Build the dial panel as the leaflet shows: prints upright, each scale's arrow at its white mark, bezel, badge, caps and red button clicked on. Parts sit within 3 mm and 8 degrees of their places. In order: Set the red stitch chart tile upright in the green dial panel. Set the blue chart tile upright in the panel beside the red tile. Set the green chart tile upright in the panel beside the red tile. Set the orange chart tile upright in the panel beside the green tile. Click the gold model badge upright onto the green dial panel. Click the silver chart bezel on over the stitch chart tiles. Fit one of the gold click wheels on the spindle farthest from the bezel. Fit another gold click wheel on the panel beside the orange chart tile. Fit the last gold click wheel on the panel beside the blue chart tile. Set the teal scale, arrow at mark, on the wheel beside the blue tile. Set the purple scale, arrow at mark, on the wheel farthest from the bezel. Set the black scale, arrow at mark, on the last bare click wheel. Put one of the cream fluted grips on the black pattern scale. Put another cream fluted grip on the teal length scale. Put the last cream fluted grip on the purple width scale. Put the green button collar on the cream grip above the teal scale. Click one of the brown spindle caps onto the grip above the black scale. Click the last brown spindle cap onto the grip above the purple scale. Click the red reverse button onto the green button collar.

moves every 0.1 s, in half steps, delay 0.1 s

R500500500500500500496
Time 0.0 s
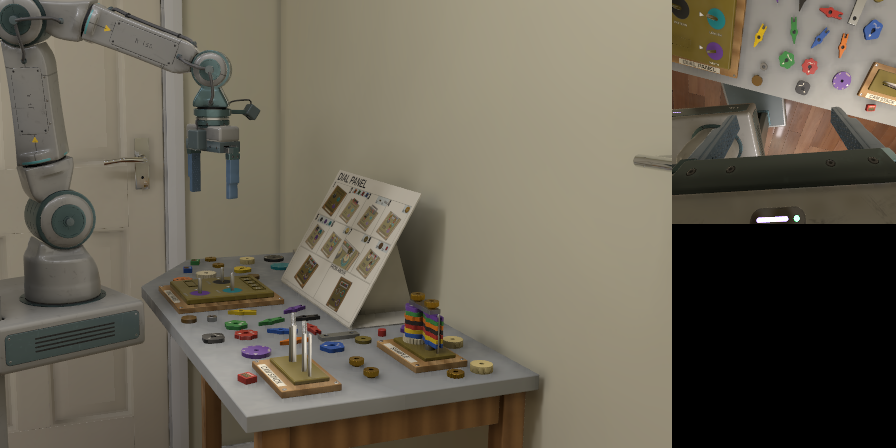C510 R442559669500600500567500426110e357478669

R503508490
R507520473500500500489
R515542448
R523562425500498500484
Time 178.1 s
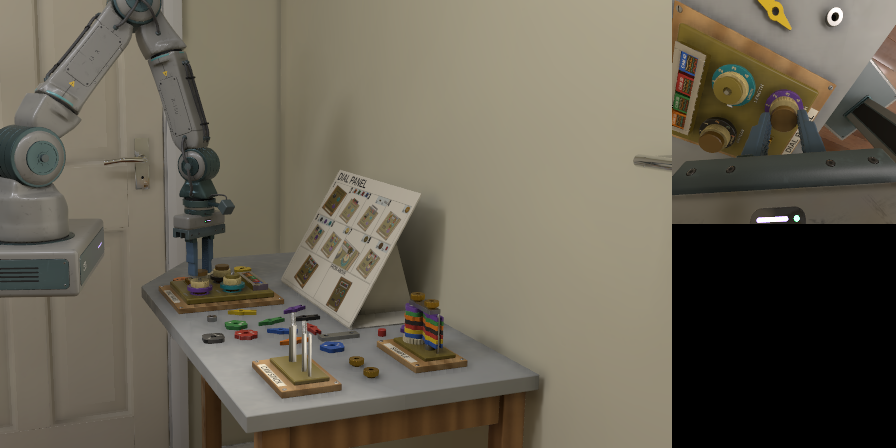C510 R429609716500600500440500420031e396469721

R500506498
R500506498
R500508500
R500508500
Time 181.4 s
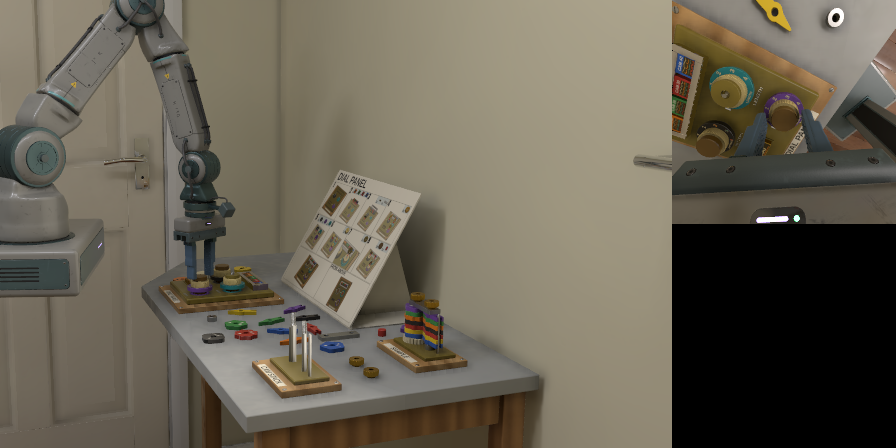C510 R431607715500600500440500420041e395468721

R591450449500502500497
R616452436500504500500
R620452434500506500500
R618452432500506500500
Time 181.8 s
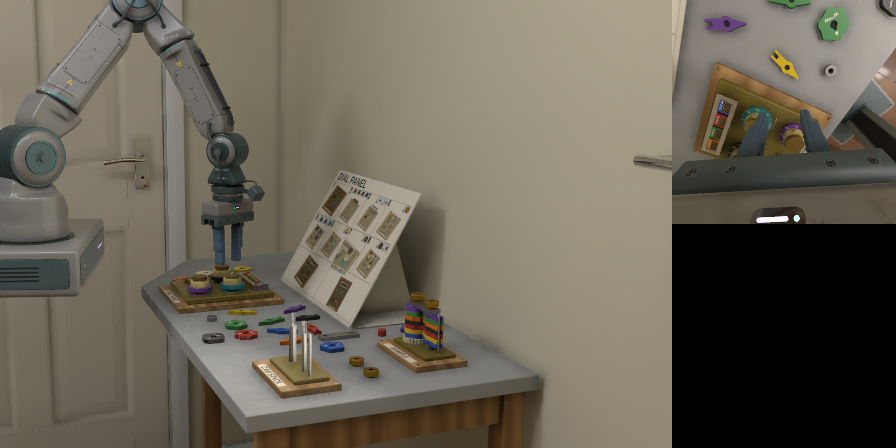C510 R451597704500600500439500421038e399469717

R618452432500506500500
R618454434500506498500
R618452434500506498496e554534479
R618452434500506498500e558540476
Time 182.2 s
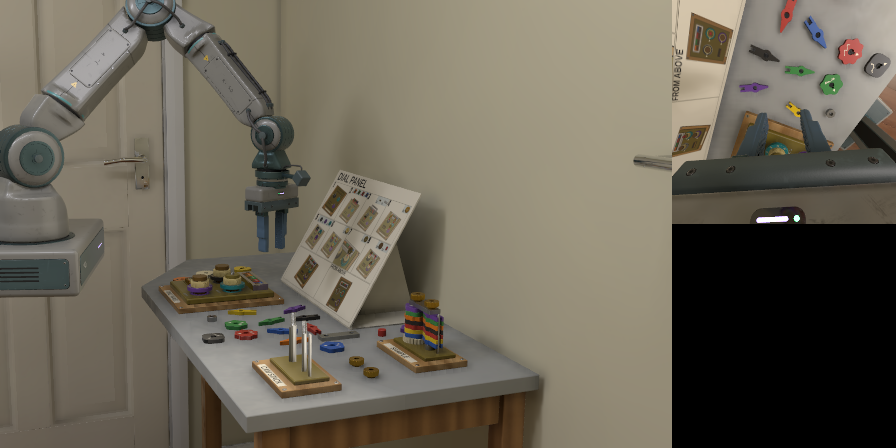C510 R475588690500600500435500424036e410474712

R620452434500506500496e563546470
R620456434500506500500e568554459
R622464432500506500500e574566452
R622486432500506498500
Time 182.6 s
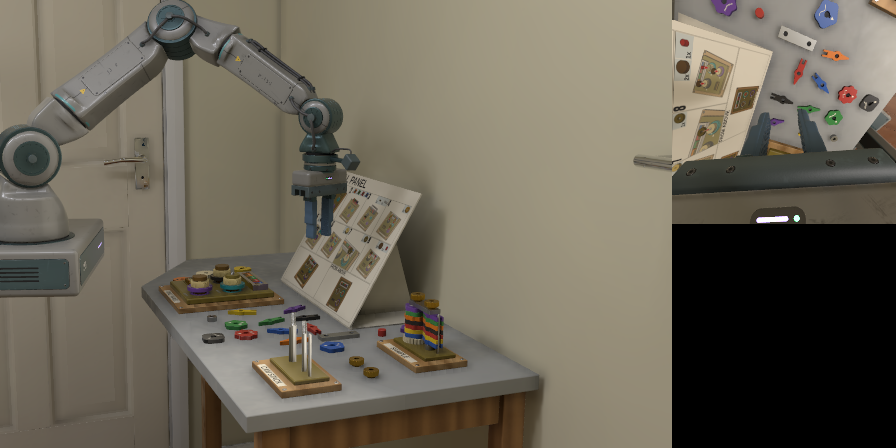C510 R499579677499600500432499426032e423485704

R620512434500506498500
R605554443500506498500
R584590455500506498500
R556622472502506498500
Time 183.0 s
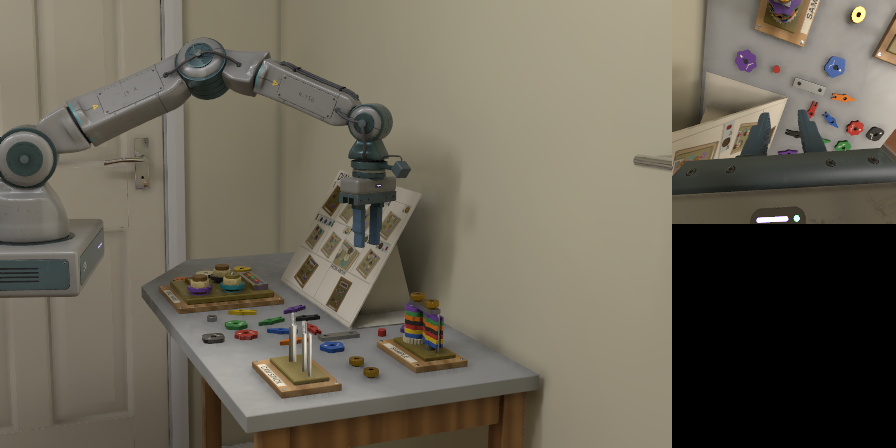C510 R519587665499600499429499430032e439506691

R531632485
R514626495500504498500
R506606501
R502576502500502498500
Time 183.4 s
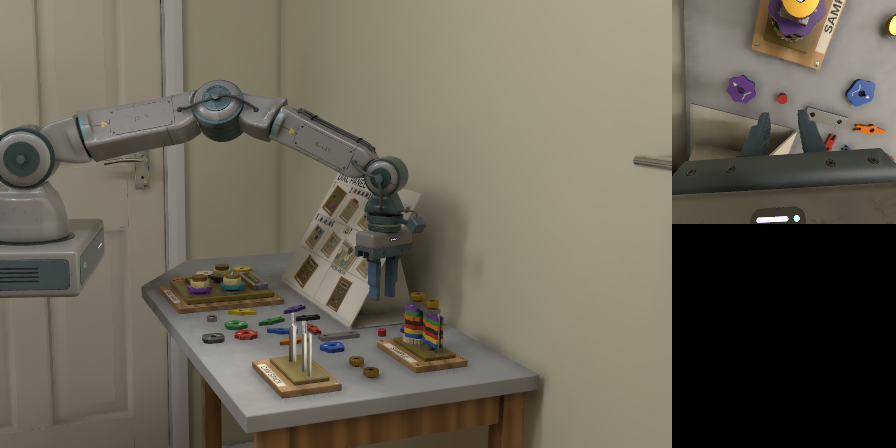C510 R524612663499600500427499432032e445523687

R500546502
R500520500
hold
R500500500
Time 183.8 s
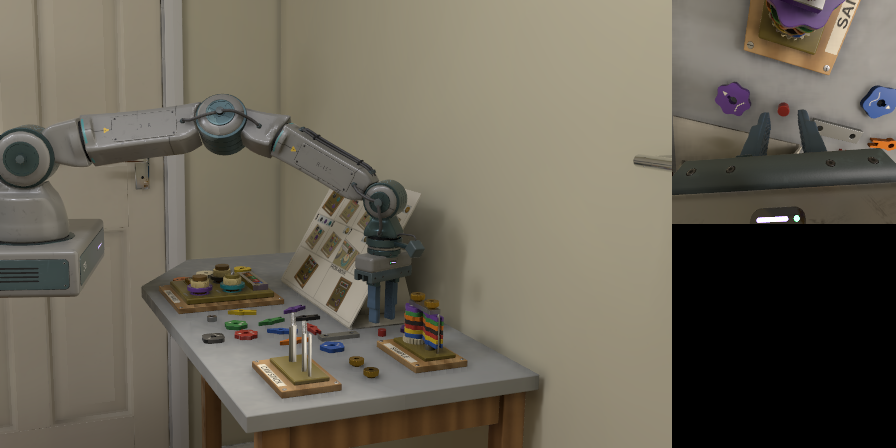C510 R524618663500600500427500432032e445527686

hold
hold
R500508502
R500518500500502500500
R500526500
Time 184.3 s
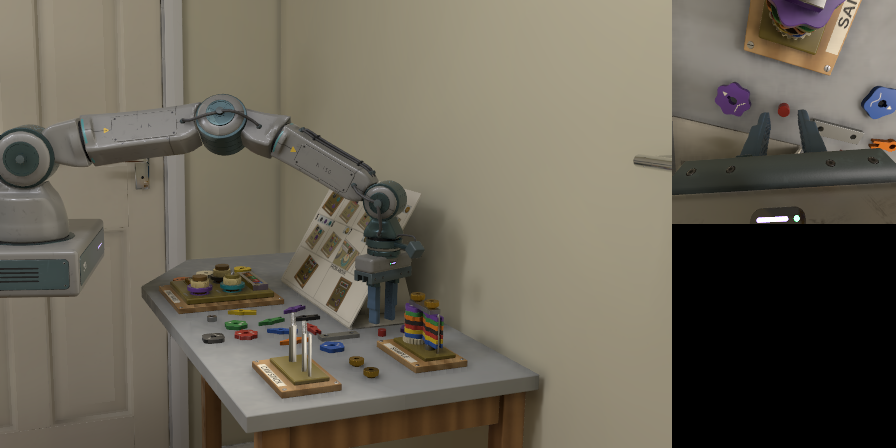C510 R524619663500600500427500432032e445528686

R500528500
R500524500
R500516500
R500508500
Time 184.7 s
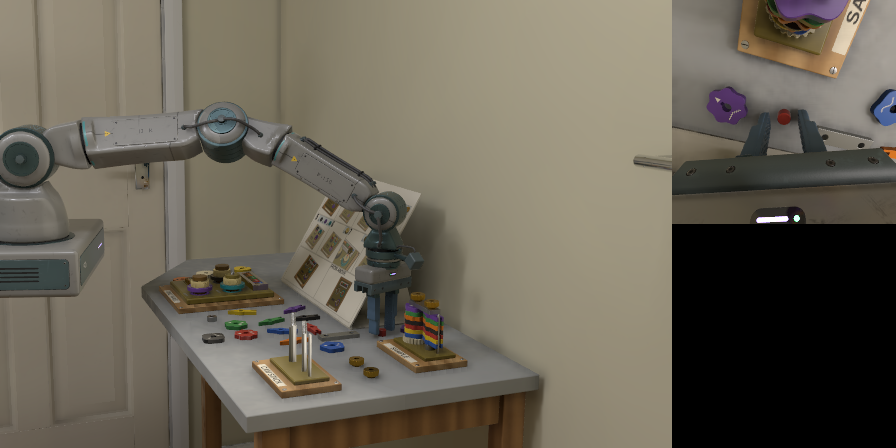C510 R524624663500600500426500432032e446531686

R500504500
hold
R500500500500500500468
hold
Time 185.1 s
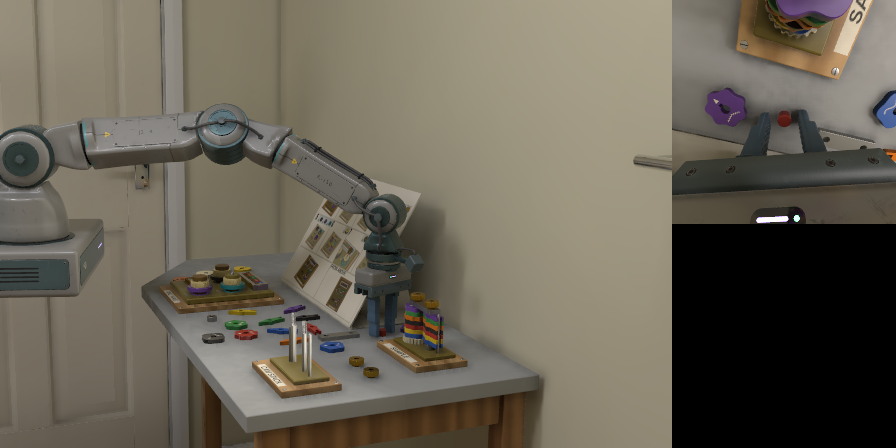C510 R524625663500600500426500432015e446532686

hold
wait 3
R500476500e497486508
R496448498e493464515
R480412500
